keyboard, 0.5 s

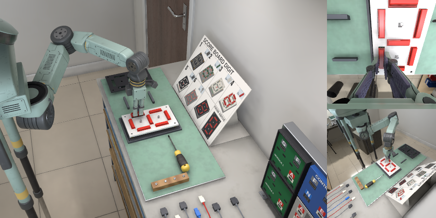R -109 1042 1138, -5 100 -2, 33 0 -94, 11. Base. Camera 1115, 0 67 74, 100 0 0

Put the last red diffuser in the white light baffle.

> d2 f8 w2 l1 x4
